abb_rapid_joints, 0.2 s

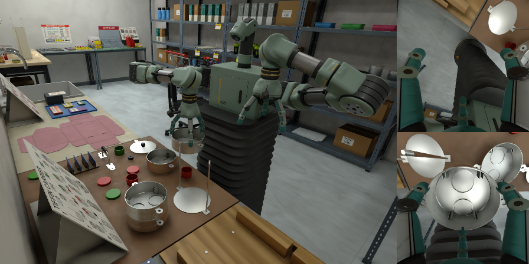R joints 98 17 -85 120 -118 114 13, 362 -17 1057, 0 -1 -100, -60 -80 0, 135, tips 0 -75 148, 65 37 147, -65 37 147. L joints 118 60 -73 137 -98 133 1, 268 258 1186, 0 0 -100, 81 -58 0, 142, tips 0 82 147, 71 -41 147, -71 -41 147. Torso joints 400. Base. Camera 985 615 1499, -66 -61 -43, -69 72 4
T_ROB_R: MoveAbsJ [97.8,16.8,-84.7,120.2,-117.6,114.0,13.4], vmax, fine, tool0;
T_ROB_R: g_MoveTo 134.5;
T_ROB_R: Set_thumb [0.0,-75.4,147.9];
T_ROB_R: Set_index [65.4,37.3,147.4];
T_ROB_R: Set_middle [-65.3,37.0,147.5];
T_ROB_L: MoveAbsJ [118.0,59.5,-72.8,137.3,-97.9,133.4,0.9], vmax, fine, tool0;
T_ROB_L: g_MoveTo 142.1;
T_ROB_L: Set_thumb [0.0,82.0,146.6];
T_ROB_L: Set_index [71.1,-41.1,146.5];
T_ROB_L: Set_middle [-71.1,-41.0,146.5];
Set_torso [400.4];
Set_base [0.0,0.0,0.0];

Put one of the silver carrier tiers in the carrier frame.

T_ROB_R: MoveAbsJ [100.8,6.2,-83.4,109.8,-115.7,114.7,13.0], vmax, fine, tool0;
T_ROB_R: g_MoveTo 119.8;
T_ROB_R: Set_thumb [0.0,-60.5,151.0];
T_ROB_R: Set_index [43.0,25.0,151.3];
T_ROB_R: Set_middle [-44.3,25.3,151.5];
T_ROB_L: MoveAbsJ [118.0,59.5,-72.7,137.3,-97.9,133.4,1.0], vmax, fine, tool0;
